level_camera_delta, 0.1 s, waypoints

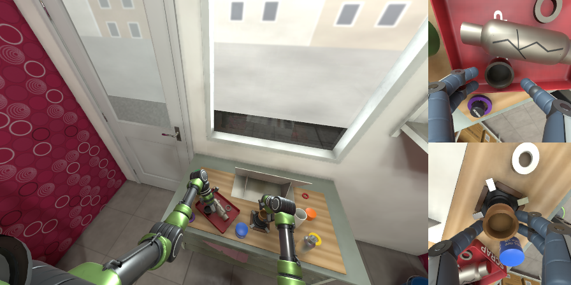R 279 866 378, 1 100 0, 28 -1 -96, 45, tips 0 -31 145, 12 30 146, -12 32 146. L -37 905 437, 0 100 0, 63 0 -78, 64, tips 0 41 145, 12 -40 146, -12 -40 146. Base. Camera 982, 0 66 75, 100 0 0

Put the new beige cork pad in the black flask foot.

R495536500501498500486t500510498i500491498m500490498 L501500500500500500501t500499500i500500500m500500500 B500500500
